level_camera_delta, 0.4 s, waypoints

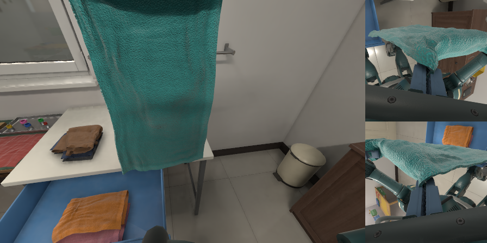R 59 -58 277, -73 68 -11, 58 70 42, 3. L -141 -57 250, 55 82 16, 83 -54 -11, 3. Base. Camera 1337, 0 60 80, 100 0 0

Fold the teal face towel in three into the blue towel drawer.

R501499500500500500499 L500500500500500500499 B496563500
